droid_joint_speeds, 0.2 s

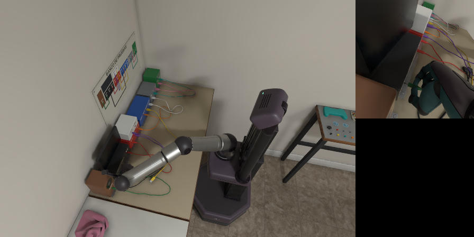R joints -37 61 11 38 132 -97 -36, 634 311 32, 35 -2 -94, -5 -100 0, 0, tips 18 37 106, 19 55 108, 6 45 64, -10 42 57, -22 41 52. Torso joints 510. Base. Camera 195 763 1220, 15 -61 -78, -97 -23 0

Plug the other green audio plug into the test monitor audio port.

[0.01, 0.04, 0.00, -0.08, -0.01, -0.02, -0.04, 1.00, 0.000, 0.000, 0.000, 0.000, -0.009, -0.005, 0.000, 0.000, -0.008, 0.000, 0.000, 0.000, -0.002, 0.005, -0.006, 0.000, 0.000, 0.000, 0.00]
